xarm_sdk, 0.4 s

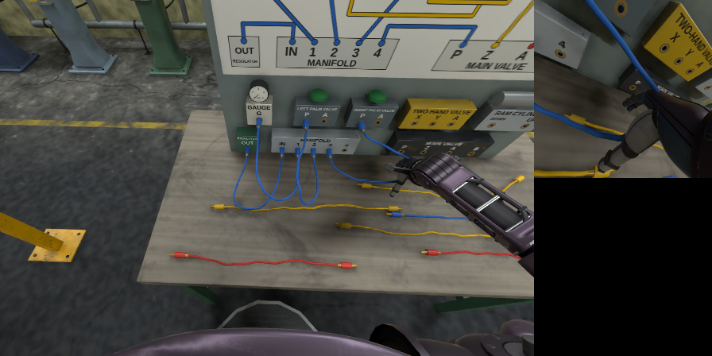R 504 -359 883, 2 5 -100, 90 -44 0, 81, tips 13 -11 103, 20 89 104, 5 89 105, -8 34 55, -18 32 50. Base. Head 2 56. Camera 122 2 1446, 56 2 -83, 3 -100 0
arm.set_servo_cartesian([503.5, -359.5, 883.0, 179.9, -3.1, 63.9])
arm.set_gripper_position(850)
arm.move_thumb(12.8, -11.0, 102.8)
arm.move_index(20.1, 88.7, 103.9)
arm.move_middle(5.5, 89.4, 105.2)
arm.move_ring(-8.1, 33.8, 55.4)
arm.move_little(-18.3, 32.5, 50.2)
base.move(0.0, 0.0, 0.0)
head.move(1.6, 56.0)

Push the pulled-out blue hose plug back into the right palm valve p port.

arm.set_servo_cartesian([499.0, -369.0, 881.3, 180.1, -3.9, 63.6])
arm.move_thumb(12.9, -10.8, 102.9)
arm.move_middle(5.5, 89.6, 105.2)
arm.move_ring(-8.2, 33.8, 54.7)
arm.move_little(-18.1, 32.4, 50.2)
base.move(-0.1, -0.1, 0.0)
